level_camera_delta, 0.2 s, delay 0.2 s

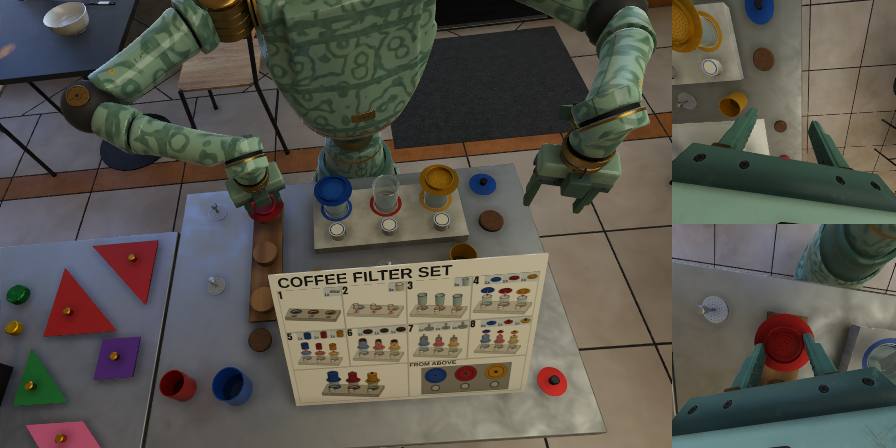R -236 771 532, -8 98 18, 91 0 41, 53. L 327 641 413, 0 100 1, 97 1 -24, 72. Base. Camera 838, -8 85 52, 100 9 0

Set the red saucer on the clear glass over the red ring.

R549437496500500500492 L500500500 B500500500
